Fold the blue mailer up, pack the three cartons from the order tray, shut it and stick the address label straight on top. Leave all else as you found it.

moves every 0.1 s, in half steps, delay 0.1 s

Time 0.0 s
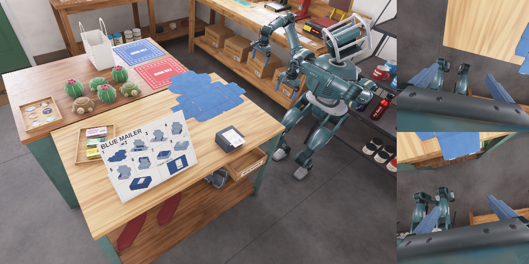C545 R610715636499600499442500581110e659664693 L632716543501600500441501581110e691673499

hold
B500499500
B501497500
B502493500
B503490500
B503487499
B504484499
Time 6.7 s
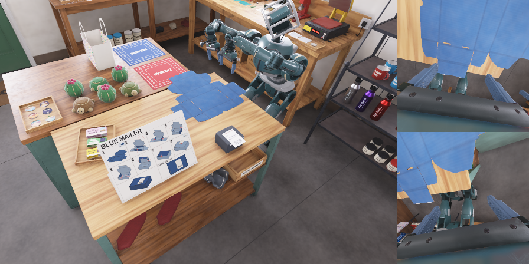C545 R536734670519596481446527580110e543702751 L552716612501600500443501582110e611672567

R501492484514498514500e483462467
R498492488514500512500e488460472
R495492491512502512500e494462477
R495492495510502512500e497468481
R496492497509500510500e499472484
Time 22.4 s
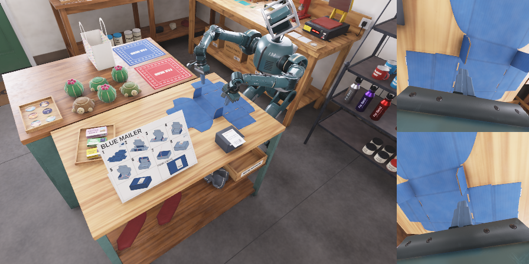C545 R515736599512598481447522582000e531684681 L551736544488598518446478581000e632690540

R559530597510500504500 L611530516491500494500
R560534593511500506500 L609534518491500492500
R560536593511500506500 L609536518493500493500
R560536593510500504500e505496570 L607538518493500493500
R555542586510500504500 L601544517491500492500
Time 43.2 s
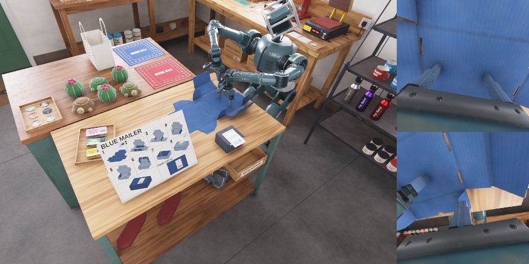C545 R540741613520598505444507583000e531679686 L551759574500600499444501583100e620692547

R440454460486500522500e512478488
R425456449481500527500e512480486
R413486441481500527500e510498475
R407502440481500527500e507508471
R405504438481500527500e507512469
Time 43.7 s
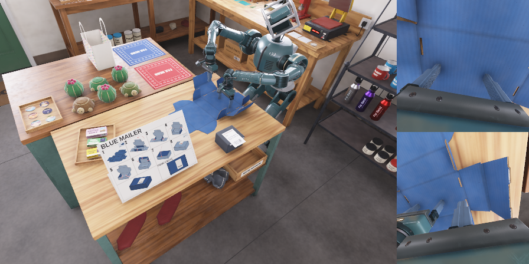C545 R521734600500600492443507582000e534678680 L551759574500600499444501583100e620692547

R405504438481500527500e506516466
R407510438482500525500e506524463
R413528441487500516500e511540447
R424550447492500509500
R453570466497500504500
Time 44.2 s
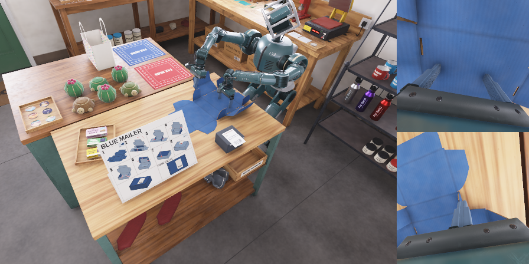C545 R497737585481596479441507581000e536684668 L551759574500600499444501583100e620692547

R484574487
R496548497
hold
hold
hold
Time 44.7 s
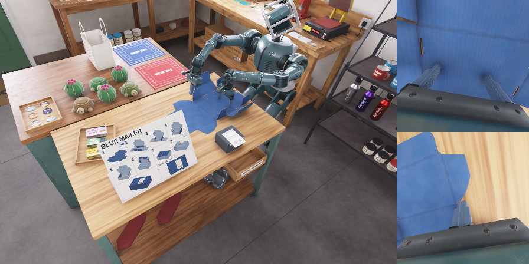C545 R493747582480595477442507581000e536693662 L551759574500600499444501583100e619692547

R510512488502490498500
R518504479502482498500
R526488492
R533470511
R538464525500498500500e486454546
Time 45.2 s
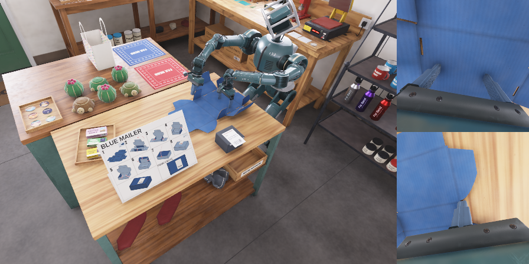C545 R496746580482596477436506576000e537693661 L551759574500600499444501583100e620692547

R542470527e490452549
R546480530
R548488530
R547498532500500498500
R547508532
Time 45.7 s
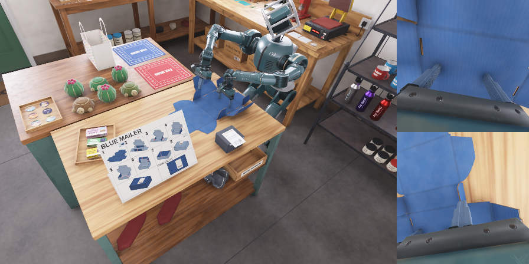C545 R509739588481595476435506576000e534682674 L551759574500600499444500583100e620692547

R543518532
R540524529e495490528
R523518518e499490516
hold
hold
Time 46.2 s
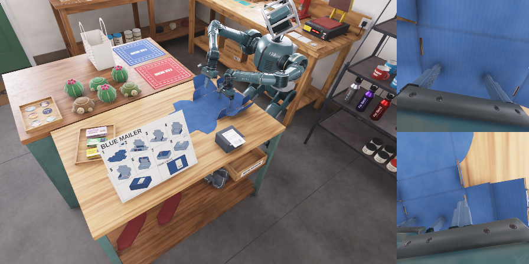C545 R518742595481595476435506576000e532678683 L551759574500600499444500583100e620692547

hold
R473466479
R446436461
R429452450
R420490444
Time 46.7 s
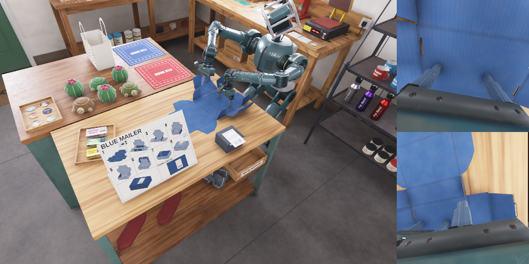C545 R511734590482595476435507576000e534678679 L551759574500600499444501583100e620692547

R427510449
R448518461
R461520469
R462522471
R462522471500500502500
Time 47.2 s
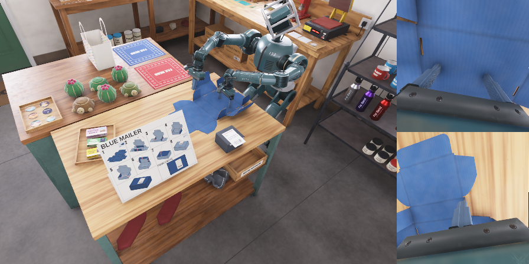C545 R496736579483596477435507576000e538688661 L551759574500600499444501583100e620692547

R471540477
R484566487
R491562494
R494530497
hold
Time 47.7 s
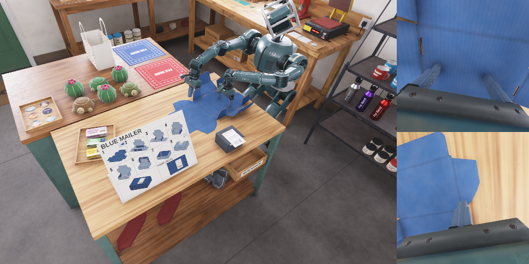C545 R491749576482596477435507576000e544699650 L551759574500600499444501583100e620692547

hold
R500502500
R511500510e476474537
R523496522
R530482527
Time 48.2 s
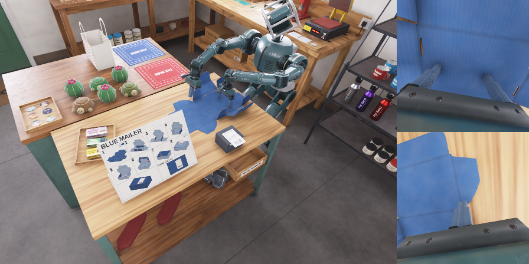C545 R493748577481595476435506576000e541697653 L551759574500600499444501583100e619692547

R533468524
R538466525
R544470528
R550480531
R555496534e491468543 L500522498
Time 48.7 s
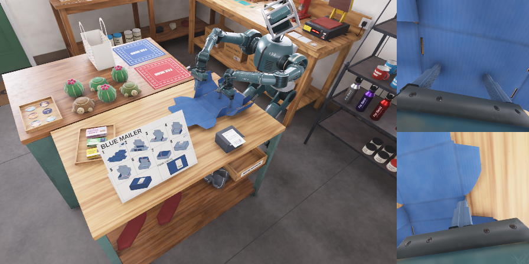C545 R502739584480595475435506576000e535686668 L551759575500600500445500583100e619692547

R555510535e493472541
R555522535e494482537
R553538537e492492535
R545550534
R525550520
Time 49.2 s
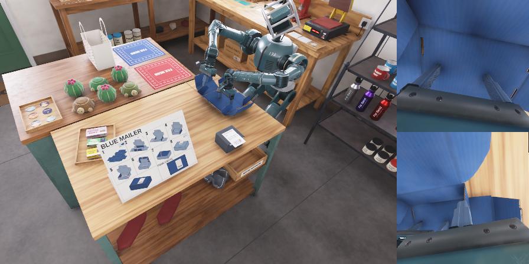C545 R515737593480594474435507576000e534677680 L551759575500600499445500583100e619692547

hold
R494536499
hold
R496536497
R504534503502504500500
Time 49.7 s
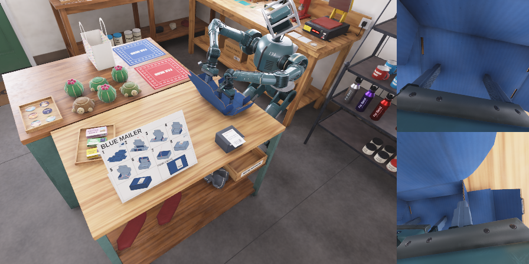C545 R518738595480595475435506576000e533677683 L551759575500600499445500583100e619692547

R513532508497508504500
R518536511495506503500
R522538512497500504500
R524542512500498502500
R524544512500498500500
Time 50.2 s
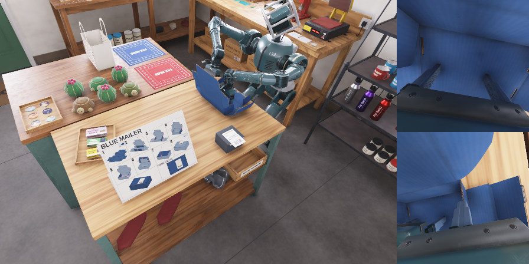C545 R521740597472591471439506579000e533674687 L551759575500600499445501583100e620692547

R517538507
hold
hold
hold
L511472496500524500478
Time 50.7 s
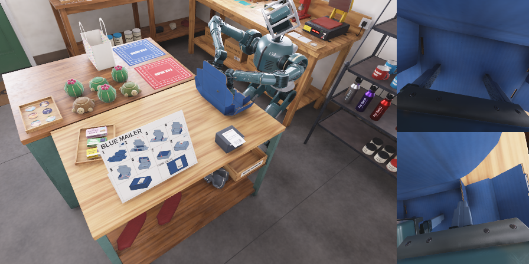C545 R524743599469590469439506579000e533674689 L551759575500600499445501583100e620692547

L521424493500550500500e528464490
L528394492502562500500e536452490
L532402493500566500500e536460490
L530434489500568500500e530478489
L527464486500568498500e526492488
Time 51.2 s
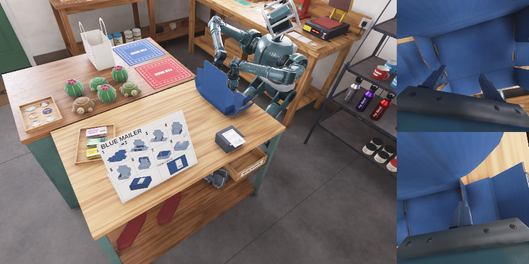C545 R524743599470590469439506579000e533674688 L557740573500600500485500599078e627684545

L529480487500568498500
L533486487498568500500
L534490489498568500500
L536490494500568498500
L537494496500568498500e531504485
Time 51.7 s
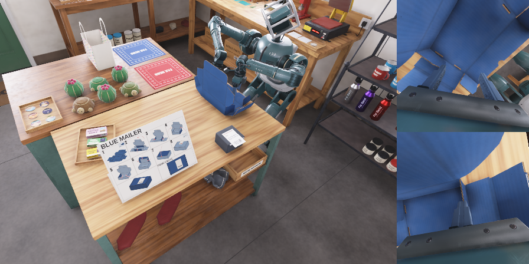C545 R524743599470590469439506579000e533674688 L567733570500600500552501585078e634684541

L541504499500564500500e535506484
L561534496500542500500e555518475
L574560492
L546554489
L502532488500500498500
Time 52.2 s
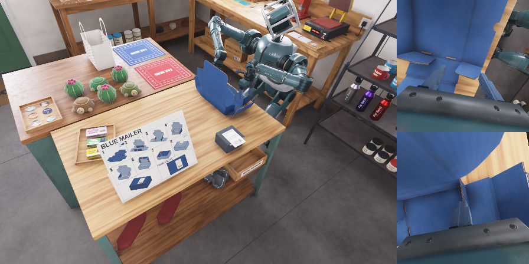C545 R524743599470590469439506579000e533674689 L581739569500600500580500559078e647688535

L477508482
L467494476
L462494471
L460498471
L462498473
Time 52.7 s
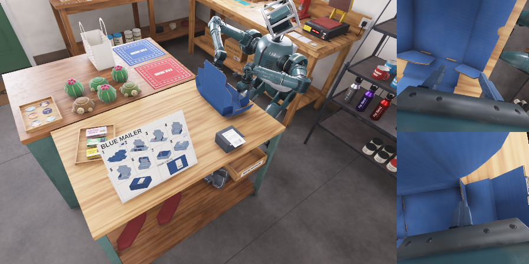C545 R524743599470590470439506579000e533674688 L577740564501600500581499559078e645690535

L462504473500500502494
L464512474
L464522474497498504493
L466532474e483506505
L470542475495500503494
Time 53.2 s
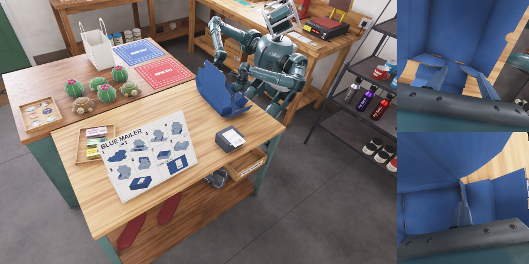C545 R524744599470590469439506579000e533674688 L568738559501600502580498559069e639690537

L477548480
L488552486
L497550493
hold
L505548495
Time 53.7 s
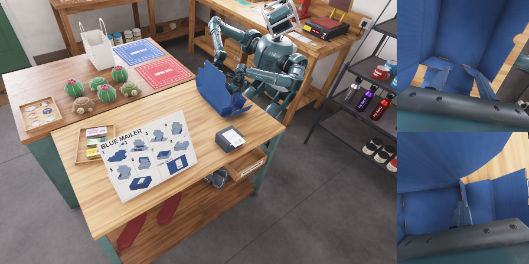C545 R524744599470590469439507579000e533674688 L563739557500600501581499559062e636690538

hold
L503548492
L492550487
L479552478
L472550473
L474546475
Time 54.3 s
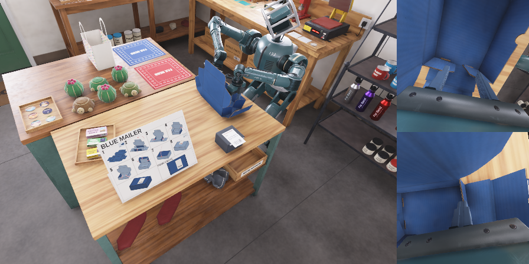C545 R524744599470590469439507579000e533674688 L561740555501600501581499559062e633691539

L485538483
L497528493498500502500
hold
hold
L502512498491500515500
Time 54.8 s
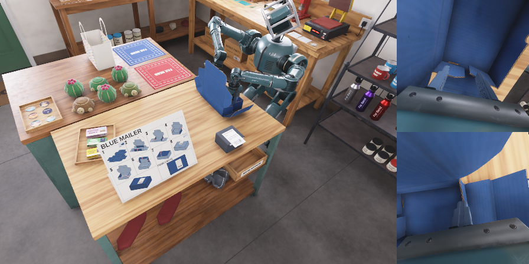C545 R524744599471591470439506579000e533674688 L557743552501600500581499559062e630692540

L502508498484496526500
L505510493487484518500e533490487
L506516491497472504500
L503524494508478491500
L502528498513490484500
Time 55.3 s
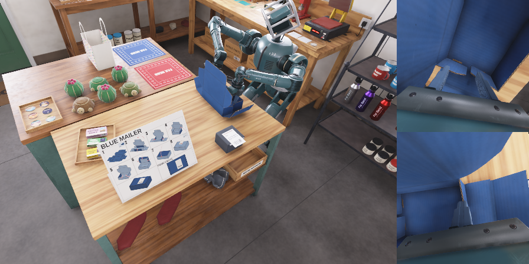C545 R524744599471591470438506579000e533674688 L558742551490599492573513567062e636690538

L500526500510498488500
hold
hold
R495468505491504494540e501488529
R491424515477508490540e501480567
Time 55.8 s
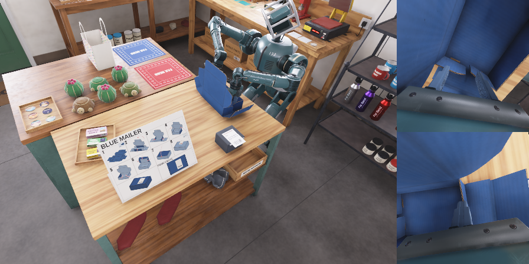C545 R524744599470591469438506579000e533674688 L558743551497600498571504570062e633691539

R471404538469510491540e497488601
R456422560469510493540 L504526499
R446450570469510493540
R443476576469510493538
R442512578469510493500
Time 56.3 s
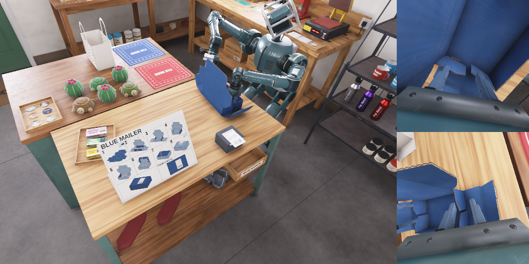C545 R517725612474582449446531578037e533675715 L557743551496600498571504570062e633691539

R447542576471510493500e516572608
R449560573471510491500e524574599
R455564565473510493500
R471582542481508495500
R492592511
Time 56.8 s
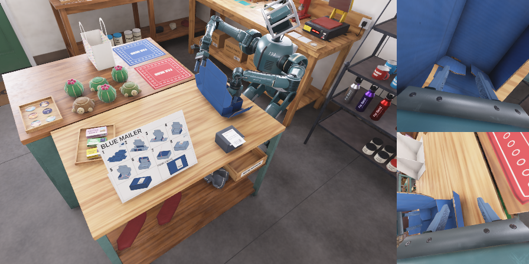C545 R503735633473567431455555570066e538694743 L557743551496600498571504570062e633691539

R512558476498500500500
R528512454500500500500
R525484458e485478469
R517476470
R514472474
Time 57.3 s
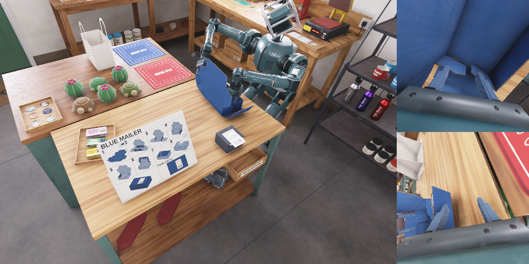C545 R506745628473564428457559569066e535696740 L557743551496600498571504570063e633691539

R515474472
R514484474495500495500
R515494472486500489500
R522506463478500486500
R529514450474500484500
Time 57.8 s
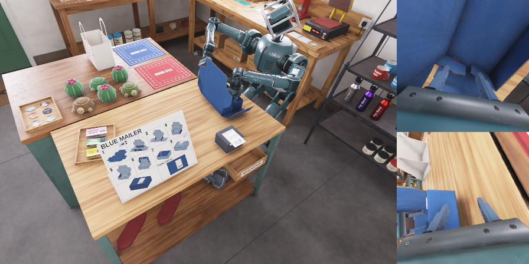C545 R510740621475561425459564566066e534694736 L557743551496600498571504570062e633691539

R535516445476500484500
R536512443486500489500
R538500439508498503500e478488438
R536490439529498519500
R531492446548498530500
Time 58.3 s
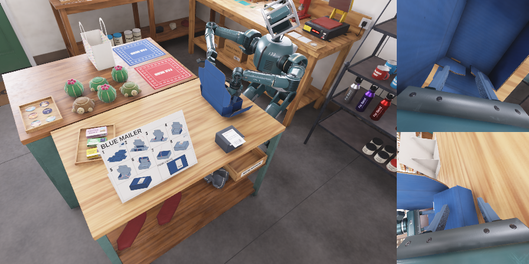C545 R519742607479552417465575556066e529698726 L557743552496600498572505569062e633691539

R523500459557500536500
R517510470559500538500e514422377
R514520476557498536494e526432379
R507532485555500534500
R501544492550500531480
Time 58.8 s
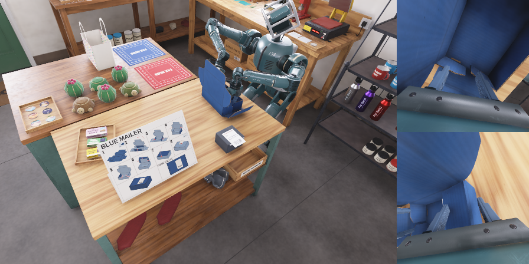C545 R526742596459576449449527581066e530679695 L557743551496600498572505570062e633691539

R498542498531500519500
R498534498511500506480
R498528502
R497524504499498496490
R494524509500498498490
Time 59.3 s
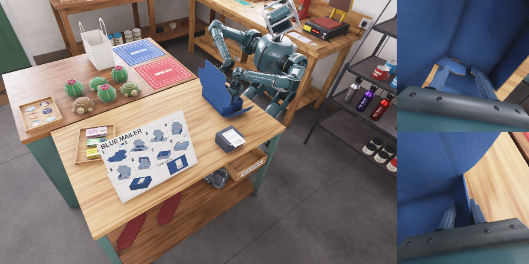C545 R525749597447578468448499585033e533677680 L557743551496600497571505570062e633691539

R492524511500498498490
R494522509501498496490
R495518505501498494490
R498514502501500496492e500500502
R500512500501500496494
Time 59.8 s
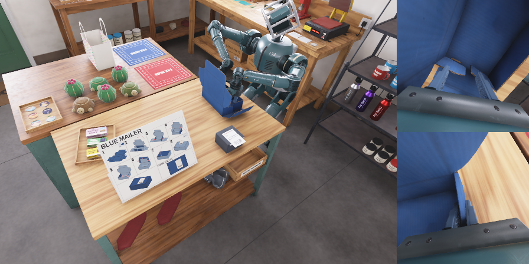C545 R524752599447578467447499585013e532679683 L557743551496600497571505570062e633691539

R500512498503498496495
R500510498503498496495
hold
R501510496501498496500
hold
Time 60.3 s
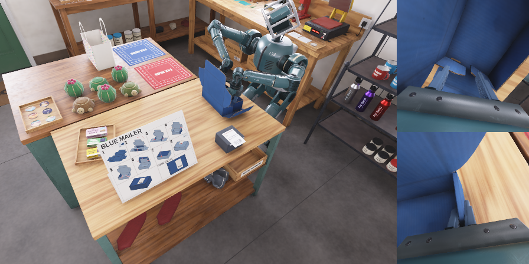C545 R524752599447578468447499585008e533678683 L557743551496600497571505570062e633691539

hold
R501528496501498496508
R501546496
R500554498
R500554498501496496510
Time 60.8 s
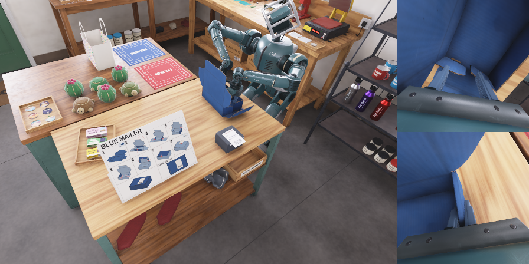C545 R524752599446578468448499585009e532679682 L558743551496600497571505570062e633691539

R500556498500496498504
R498554498
R496554497
R494548499
R494526499e501504492
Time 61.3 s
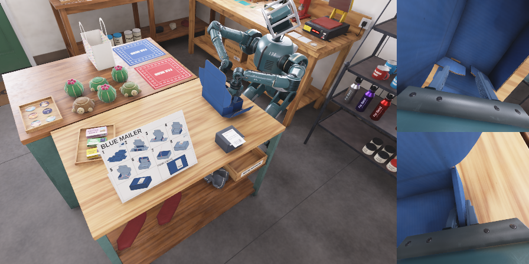C545 R525755599451581469447500585014e532680682 L558743551496600497571505570062e633691539

R494502497
R492496497494500509500
hold
hold
hold
